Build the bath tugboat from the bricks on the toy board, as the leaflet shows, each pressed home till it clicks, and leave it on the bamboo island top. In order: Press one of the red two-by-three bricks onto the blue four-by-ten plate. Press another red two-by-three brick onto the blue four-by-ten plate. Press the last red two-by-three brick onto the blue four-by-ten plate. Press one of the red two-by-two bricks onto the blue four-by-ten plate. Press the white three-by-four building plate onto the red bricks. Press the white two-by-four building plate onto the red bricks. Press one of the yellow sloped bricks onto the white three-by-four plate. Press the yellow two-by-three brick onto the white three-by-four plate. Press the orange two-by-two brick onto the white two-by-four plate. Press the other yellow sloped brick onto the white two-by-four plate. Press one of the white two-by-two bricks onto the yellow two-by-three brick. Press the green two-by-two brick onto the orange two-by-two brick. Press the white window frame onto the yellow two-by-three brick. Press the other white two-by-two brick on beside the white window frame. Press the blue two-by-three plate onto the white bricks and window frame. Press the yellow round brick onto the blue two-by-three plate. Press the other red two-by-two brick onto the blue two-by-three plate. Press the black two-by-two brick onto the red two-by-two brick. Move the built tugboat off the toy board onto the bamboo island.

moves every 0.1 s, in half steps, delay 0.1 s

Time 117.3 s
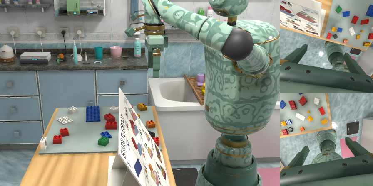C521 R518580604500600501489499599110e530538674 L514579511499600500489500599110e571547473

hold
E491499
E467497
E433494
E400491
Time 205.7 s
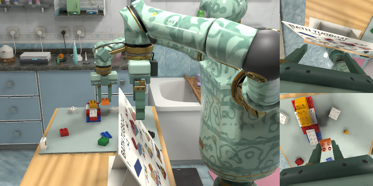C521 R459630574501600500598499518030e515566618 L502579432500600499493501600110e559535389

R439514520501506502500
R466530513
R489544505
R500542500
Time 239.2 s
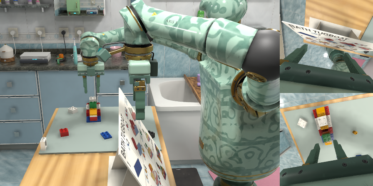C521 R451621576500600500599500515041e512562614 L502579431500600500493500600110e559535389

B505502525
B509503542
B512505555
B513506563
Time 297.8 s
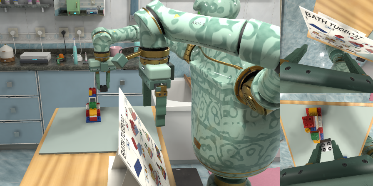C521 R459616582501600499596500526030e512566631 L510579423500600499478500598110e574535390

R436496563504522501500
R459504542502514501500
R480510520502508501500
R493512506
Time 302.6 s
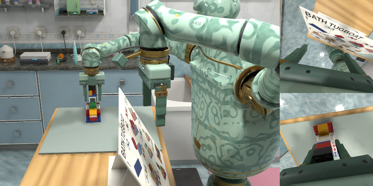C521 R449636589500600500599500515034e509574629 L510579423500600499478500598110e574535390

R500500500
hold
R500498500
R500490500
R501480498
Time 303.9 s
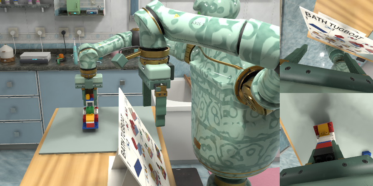C521 R450631557500600500599500512031e496570613 L510579423500600499478501598110e574535390

R508498388498502501500
R507498386498502501500
R508500388
R508500388498502501500
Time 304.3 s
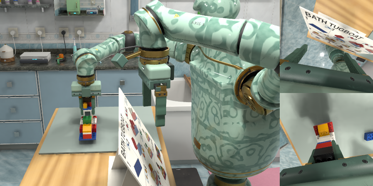C521 R452631533500600500599500511031e488571595 L510579423500600499478501598110e574535390

R508500390498504501500
R508502390
R506504391
R506504389499502502500
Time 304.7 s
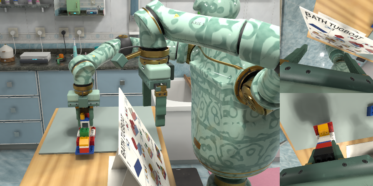C521 R453631510501600500600499509031e484572574 L510579423500600499478501598110e574535390

R506506389499504502500
R507508395
R506508420
R503510450
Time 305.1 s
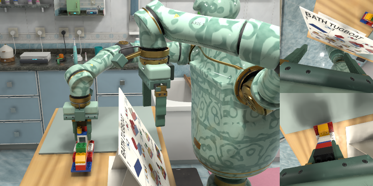C521 R455633488500600500600500507031e487574552 L510579423500600499478501598110e574535390

R499512480
R499514496500500500500
R499508502
hold
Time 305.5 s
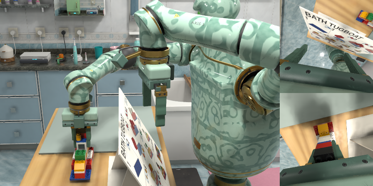C521 R455636485500600500600500507031e488576548 L510579423500600499478501598110e574535390

hold
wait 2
R500502500
R502508499
R502510499
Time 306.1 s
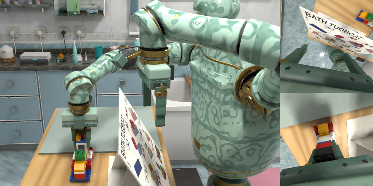C521 R454637485500600500600500507031e488576548 L510579423500600500478500598110e574535390

R501508502
R501508502
R500498500
hold
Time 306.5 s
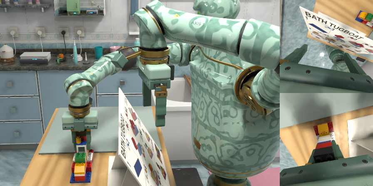C521 R454638485500600500600500507031e488577548 L510579423500600500478500598110e574535390

hold
R502498501
hold
hold
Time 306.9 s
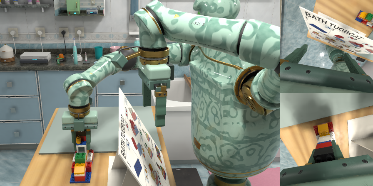C521 R454638485500600500600500507031e488577548 L510579423500600500478500598110e574535390

R500498500500500500522
hold
hold
hold
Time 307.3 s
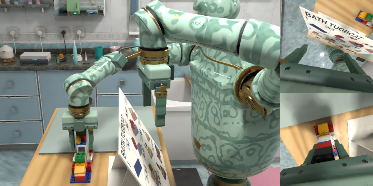C521 R454638485500600500600500507053e488577548 L510579423500600500478500598110e574535390

hold
R501488502
R502472501
R502446499
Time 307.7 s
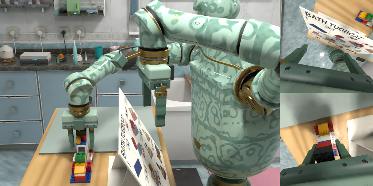C521 R454635485500600500600500507053e488575549 L510579423500600500478500598110e574535390

R500420500
R500404500500502500500
R501400502500502500540
R501422518500500500540
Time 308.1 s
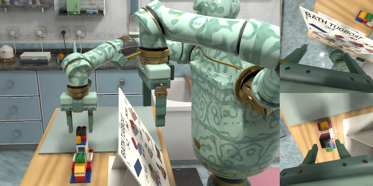C521 R454616485500600500600500506073e489564548 L510579423500600500478500598110e574535390

R498454546500500500536
R494476572
R492486587
R494490580
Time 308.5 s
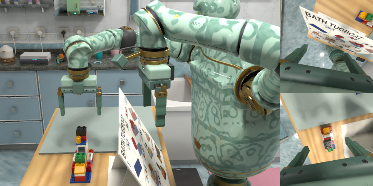C521 R453609498499600500600501506109e487559562 L510579423500600500478500598110e574535390

R498494563
R500498537
R500500516
hold
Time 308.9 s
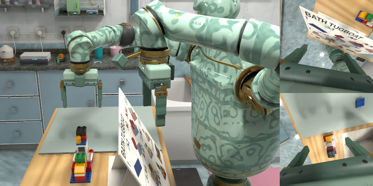C521 R453609507500600500600500506109e487558571 L510579423500600500478500597110e574535390

hold
hold
hold
hold
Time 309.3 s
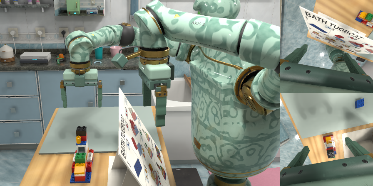C521 R453609507500600500600500506109e487558571 L510579423500600499478500598110e574535390

hold
hold
hold
hold
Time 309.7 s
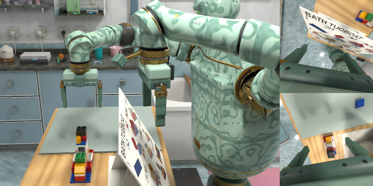C521 R453609507500600500600500506109e487558571 L510579423500600499478500598110e574535390

done
